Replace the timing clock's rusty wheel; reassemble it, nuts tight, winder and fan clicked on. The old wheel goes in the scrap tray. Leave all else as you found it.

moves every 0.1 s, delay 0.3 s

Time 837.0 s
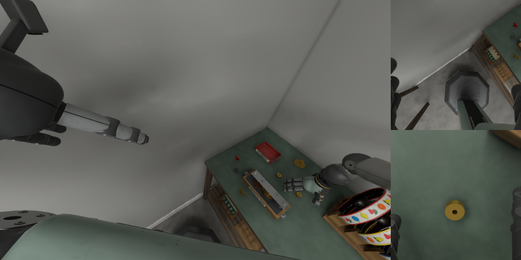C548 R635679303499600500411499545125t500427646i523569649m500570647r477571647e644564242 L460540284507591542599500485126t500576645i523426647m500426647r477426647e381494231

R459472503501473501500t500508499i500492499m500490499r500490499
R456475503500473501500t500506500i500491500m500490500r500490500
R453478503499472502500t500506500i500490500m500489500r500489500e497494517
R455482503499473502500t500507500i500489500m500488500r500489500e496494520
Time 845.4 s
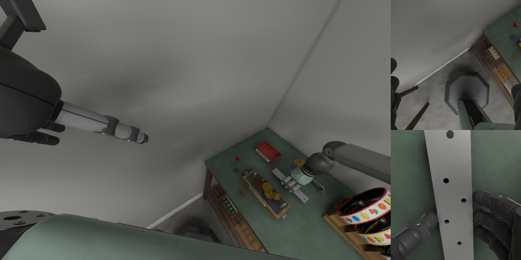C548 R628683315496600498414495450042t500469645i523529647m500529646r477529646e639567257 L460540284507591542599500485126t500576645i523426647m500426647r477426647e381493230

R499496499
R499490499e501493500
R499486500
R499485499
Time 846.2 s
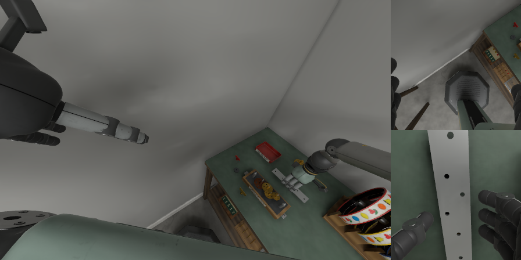C548 R628678316496600498414496450052t500464645i523534647m500534646r477534646e640564256 L460540284507591542599500485126t500576645i523426647m500426647r477426647e381494231

hold
Rt500497501i500505501m500503501r500505501
Rt500487503i500520502m500513503r500523502
Rt500475503i500540499m500527502r500544497
Rt500465500i500555487m500534500r500551490
Rt500472498i500544485m500528497r500545483
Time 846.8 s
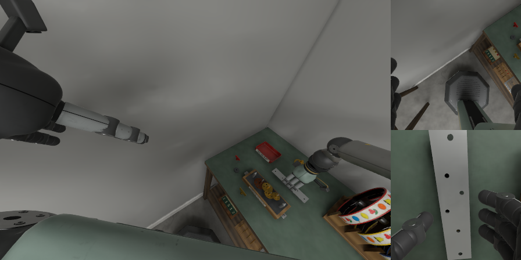C548 R628677315496600498414495450054t500463645i523536647m500535647r477536647e640564256 L460540284507591542599500485126t500576645i523426647m500426647r477426647e381494231

Ri500527487r500524488
Rt500490497i500516489m500507498r500513491
Rr500507494
Rt500497499i500506495m500499500r500507495
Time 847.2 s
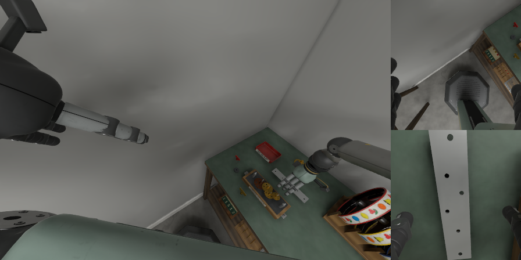C548 R628677315496600498414495450120t500432647i523590638m500570648r477591638e640564256 L460540284507591542599500485126t500576645i523426647m500426647r477426647e381494231

R497493498t500502499m500495500
R494484496t500507499m500492500
R487477491501500499500t500510500m500490500
R477474486t500511500m500490500
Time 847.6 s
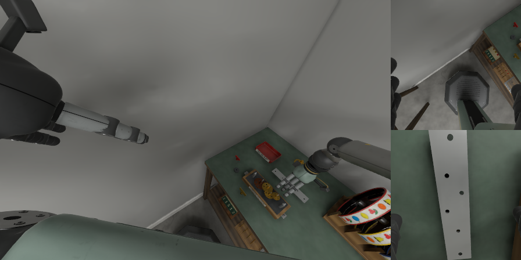C548 R628677315496600498414495450126t500426645i523602630m500573647r477602630e640564255 L460540284507591542599500485126t500576645i523426647m500426647r477426647e381494231

R469475481t500509500m500489500
R464477478500500499500t500507500m500489500
R463481477501500499500t500506500m500489500
R465486479t500506500m500488500
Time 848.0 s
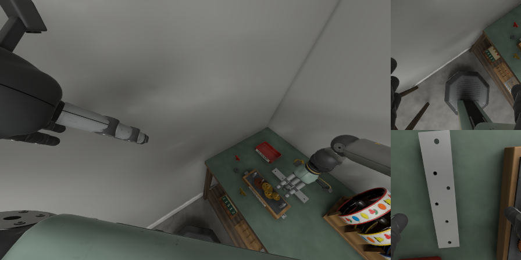C548 R621667311497600499414497450107t500436645i523603629m500561647r477603629e643560249 L460540284507591542599500485126t500576645i523426647m500426647r477426647e381494231

R470491481500500499500t500507500m500488500
R474494484t500508499m500488500
R479498487t500508499m500489500
R485502491t500509500m500489500
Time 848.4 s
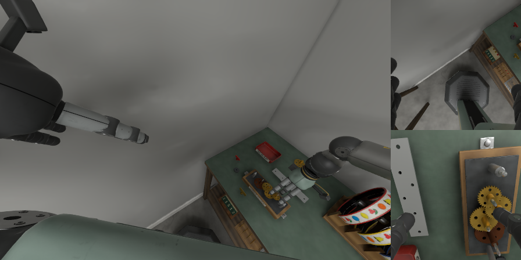C548 R607660302498600500414499450086t500443646i523603629m500548647r477603629e644559246 L460540284507591542599500485126t500576645i523426647m500426647r477426647e381494231

R491503494t500509500m500488500
Rt500509500m500488500
Rt500509500m500488500
Rt500509500m500494500
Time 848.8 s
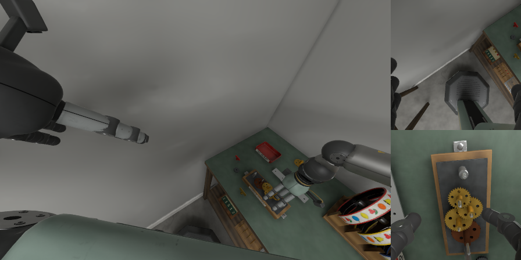C548 R599660297499600500414499450068t500451645i523603629m500536647r477603629e644560246 L460540284507591542599500485126t500576645i523426647m500426647r477426647e381493231

Rt500510500m500494500
Rt500512500
Rt500512500
Rt500512500
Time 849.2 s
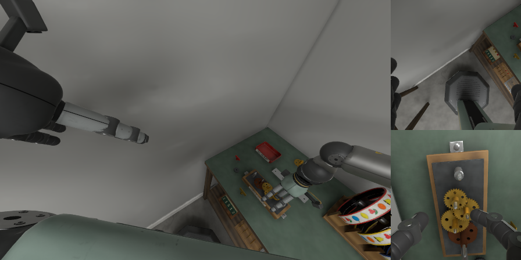C548 R598660297499600500414499450044t500461645i523603629m500523647r477603629e643560247 L460540284507591542599500485126t500576645i523426647m500426647r477426647e381494231

Rt500502499i500499501m500495499
Rt500504498i500497503m500491497r500497503
Rt500503500i500499500m500501500r500499500
Rt500502500m500501500
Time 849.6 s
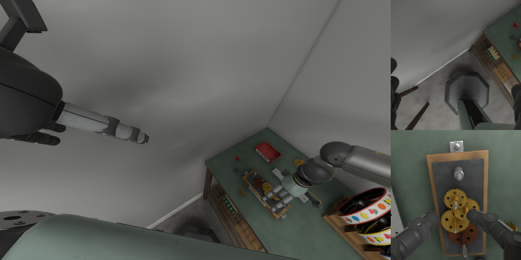C548 R598660297499600500414499450029t500474645i523603629m500520647r477603629e644560247 L460540284507591542599500485126t500576645i523426647m500426647r477426647e381494231

Rt500504499i500499500m500498499r500499500
Rt500501501i500502498m500503501r500502498
Rt500501500i500502499m500501500r500502499
Rt500501500i500501499m500504501r500501499
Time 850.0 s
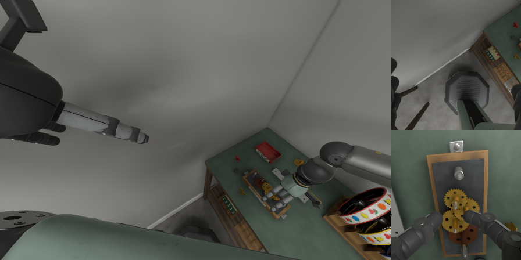C548 R598660297499600500414499450024t500476645i523601630m500517646r477601630e643560247 L460540284507591542599499485126t500576645i523426647m500426647r477426647e381494231

Rt500501500i500501500r500501500
hold
hold
hold
hold
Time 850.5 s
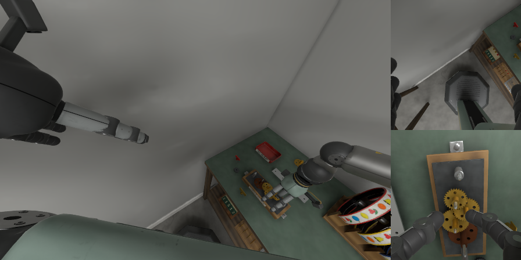C548 R598660297499600500414499450024t500478645i523603629m500519646r477603629e644560247 L460540284507591542599500485126t500576645i523426647m500426647r477426647e381494231

R499507499e499499504
R499515499501499500500
R500518499
R500517498t500501500m500499500
R500514499t500504500m500496500
R499510499
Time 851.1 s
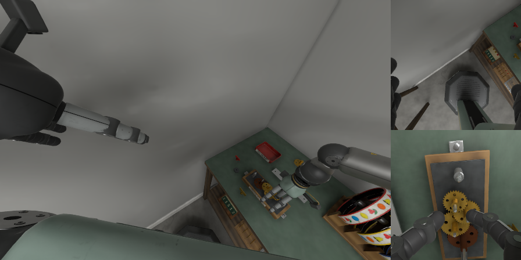C548 R598665297499600500414499449024t500478645i523603629m500519646r477603629e643561248 L460540284507591542599500485126t500576645i523426647m500426647r477426647e381494231

Rt500504500m500496500
Rt500504500m500496500
Rt500504500m500496500
Rt500504500m500496500
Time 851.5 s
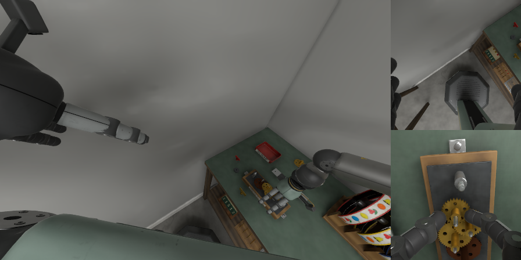C548 R598671297499600500414499449018t500481645i523603629m500516646r477603629e643563249 L460540284507591542599500485126t500576645i523426647m500426647r477426647e381494231

Rt500504500m500496500
Rt500504500m500496500
Rt500501500i500499501m500497499r500499501
Rt500504498i500496503m500492496r500496503
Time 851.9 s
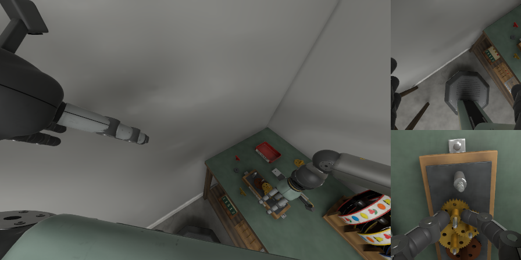C548 R598671297499600500414499449010t500485645i523603629m500512647r477603629e643563249 L460540284507591542599499485126t500576645i523426647m500426647r477426647e381494231

Ri500494505r500494505
Rt500506498i500494505m500491497r500494505
R499493500i500494505m500492498r500494505
R499485500i500494505r500494505
R500478499i500493505m500492497r500493505
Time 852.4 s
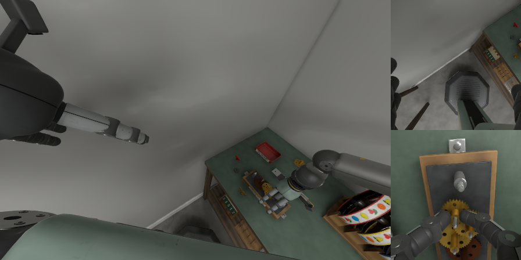C548 R598671297499600500414499449008t500485645i523599632m500511646r477599632e643563249 L460540284507591542599499485126t500576645i523426647m500426647r477426647e381494231

R499475499
R499476499
R499479499i500497502r500497502
R496486498i500496502r500497502
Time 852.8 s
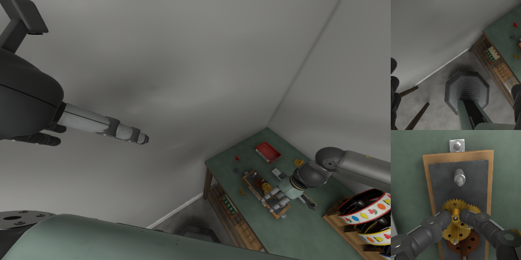C548 R598664297499600500414499449008t500486645i523592638m500511647r477592638e643560246 L460540284507591542599500485126t500576645i523426647m500426647r477426647e381494231

R490493497
R482501495
R475507493i500497502
R468513491e492506524
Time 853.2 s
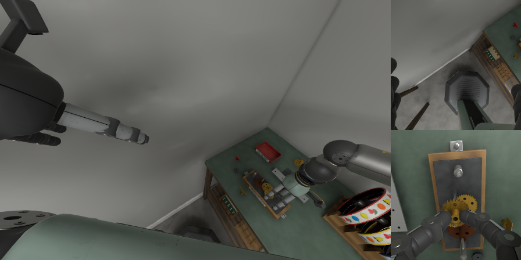C548 R597657296499600500414499449008t500486645i523587641m500511647r477588641e644559246 L460540284507591542599500485126t500576645i523426647m500426647r477426647e381494231

R463518491
R465520491
R468521491
R474522492i500501499
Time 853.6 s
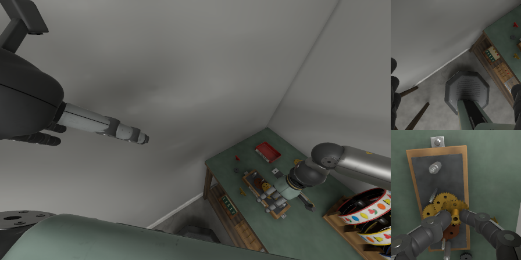C548 R586661293499600500414499449008t500486645i523584643m500511647r477587641e640562256 L460540284507591542599500485126t500576645i523426647m500426647r477426647e381494231

R482520495
R490517496500500500500
R495514498i500499500
R499508498
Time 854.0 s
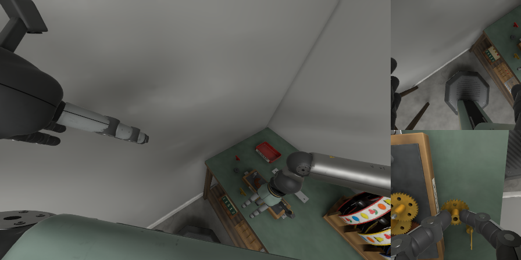C548 R573670290499600500414499449008t500486645i523583643m500511647r477587641e635569265 L460540284507591542599499486126t500576645i523426647m500426647r477426647e381494231

hold
hold
hold
R499503500
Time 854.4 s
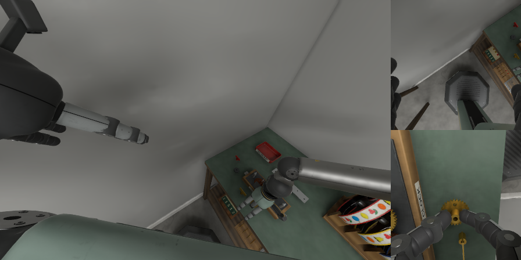C548 R572675289499600500414499449007t500486645i523583643m500511647r477587641e634571266 L460540284507591542599499485126t500576645i523426647m500426647r477426647e381494231

R499507500t500504498m500494497
R499508500t500501499m500498499
R500506499t500499500m500501500
hold
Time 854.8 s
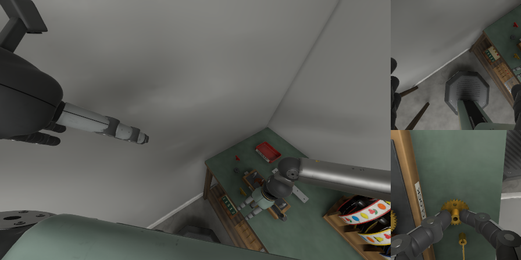C548 R572676290499600500414499449007t500486645i523583643m500511647r477587641e634571266 L460540284507591542599499485126t500576645i523426647m500426647r477426647e381494231

R500500499t500499500m500501500
Rt500499500m500501500
Rt500496500m500503500
Rt500493500i500507496m500507500r500505497
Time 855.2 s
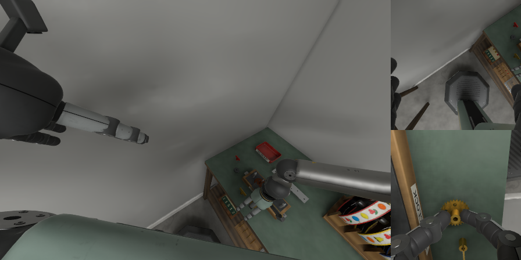C548 R571679290499600500414499449010t500485645i523583643m500512647r477587641e634573266 L460540284507591542599499485126t500576645i523426647m500426647r477426647e381494231

Rt500494500i500512493r500510493
R500497499t500497500i500515490r500512491
R501490500t500499500i500513491r500509493
R505482502i500509493r500507494e504487498
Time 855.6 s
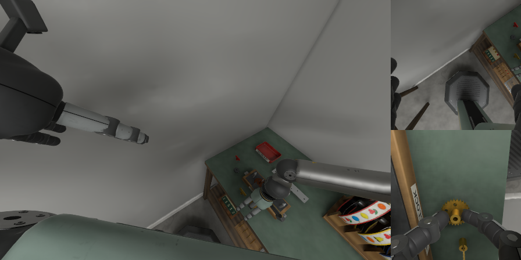C548 R571679290499600500414499449018t500481645i523585641m500517647r477590640e634573266 L460540284507591542599499485126t500576645i523426647m500426647r477426647e381494231

R513477506r500506494
R521475509i500503498r500504496
R528474512r500504496
R530475513r500504496
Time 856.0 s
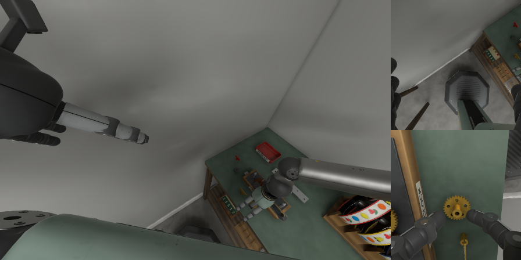C548 R573674291499600500414499449024t500479645i523600631m500520647r477599633e636568264 L460540284507591542599499485126t500576645i523426647m500426647r477426647e381494231

R527479513
R523485511i500502498
R517493508i500502498
R511498505500501500500r500504496
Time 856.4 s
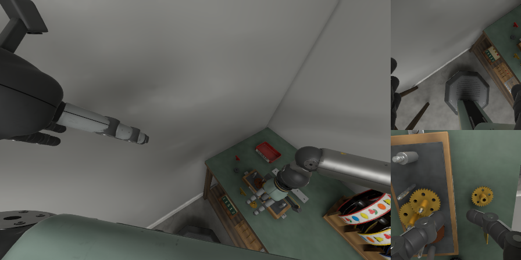C548 R585663296499600500414499449024t500479645i523601631m500520647r477599633e640562256 L460540284507591542599499485126t500576645i523426647m500426647r477426647e381494231

R505500502
hold
Ri500503497r500504496
hold
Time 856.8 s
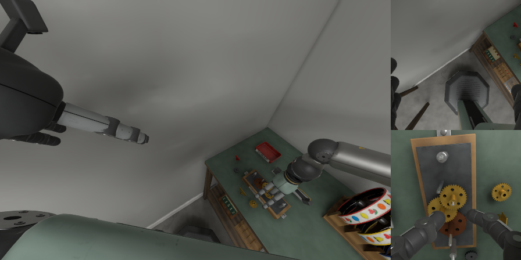C548 R591661300499600500414499449024t500479645i523601631m500520647r477599633e641560254 L460540284507591542599499485126t500576645i523426647m500426647r477426647e381494231

R499501499
R500509499
R500516499r500504496
R500519499
R499518499t500502500i500502498m500497500
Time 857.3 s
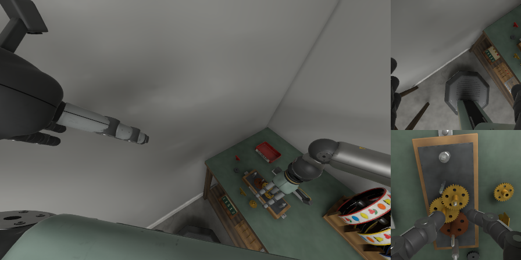C548 R592662300499600500414499450024t500479645i523601631m500520647r477598633e641561254 L460540284507591542599499485126t500576645i523426647m500426647r477426647e381494231

R500513499t500505500m500494500
R499508499t500505500r500505496
R499505499t500505500m500494500
Rt500505500m500494500
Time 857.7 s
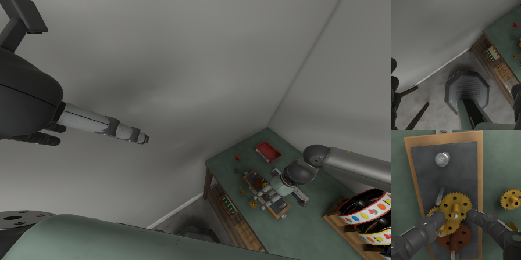C548 R592670300499600500414499450020t500480645i523600631m500518647r477598633e640564255 L460540284507591542599500485126t500576645i523426647m500426647r477426647e381494231

Rt500505500m500494500
Rt500505500m500494500
Rt500502499i500502498m500495498r500501499
Rt500505497i500499500m500491495r500498501
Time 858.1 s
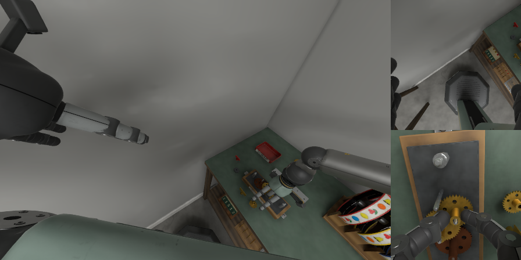C548 R592671300499600500414499450010t500485645i523600631m500512647r477601630e640565255 L460540284507591542599499485126t500576645i523426647m500426647r477426647e381494231

R500497499i500496503r500495504
R500490499t500507498i500495504m500489496r500494505
R499482499t500507498i500497503r500496503e501489500
R499476499i500499501r500498502e502488498
R500473499e502490496
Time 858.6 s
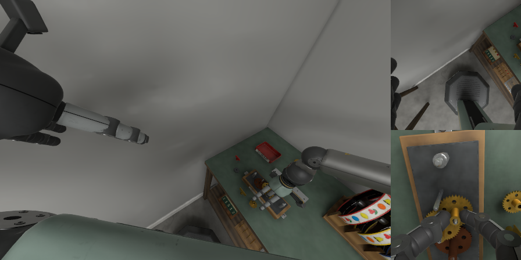C548 R592671300499600500414499450008t500486645i523595636m500511647r477596635e641564255 L460540284507591542599499485126t500576645i523426647m500426647r477426647e381494231

R502473498
R505475495i500499501r500499500
R510482490
R517489485r500497502
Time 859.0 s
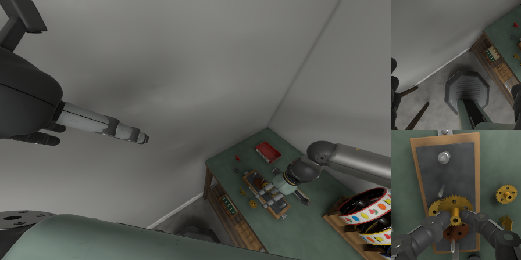C548 R592660300499600500414499450007t500486645i523593637m500511647r477592638e642559252 L460540284507591542599499486126t500576645i523426647m500426647r477426647e381494231

R525499479r500495503
R531508474
R535517470
R536523470r500497502
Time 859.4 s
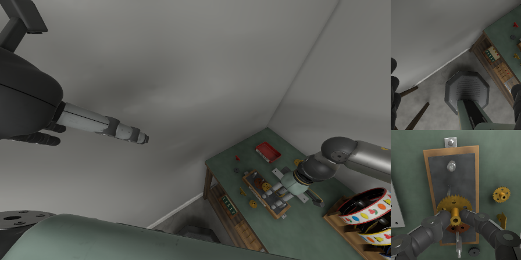C548 R598654295499600500414499449007t500486645i523592638m500511647r477590639e645557241 L460540284507591542599499485126t500576645i523426647m500426647r477426647e381494231

R533526473
R528526477
R522525482
R515522487
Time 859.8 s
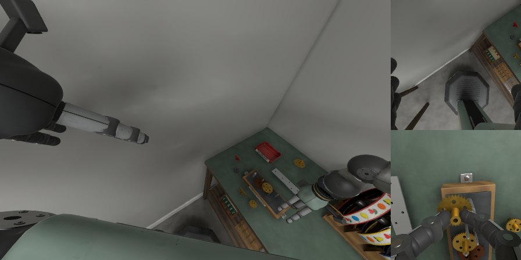C548 R613662283498600500414499450007t500486645i523592638m500511647r477586642e646558224 L460540284507591542599499485126t500576645i523426647m500426647r477426647e381494231

R508519492
R504514495500500499500
R501507498
hold
